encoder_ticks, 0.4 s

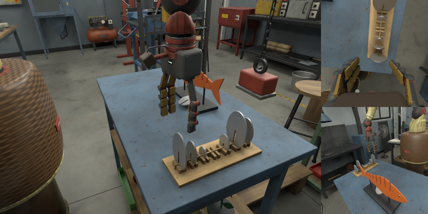R joints 22 21 34 93 1 32 -39, 538 -202 177, 0 1 -100, 27 -96 -1, 87. Torso joints 387. Base. Camera 375 -613 459, 23 84 -50, 96 -29 -3
2300,2285,2430,3109,2064,2415,1606,87,387,0,0,2048

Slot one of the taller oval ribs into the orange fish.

2322,2285,2433,3110,2055,2410,1670,87,387,0,0,2048
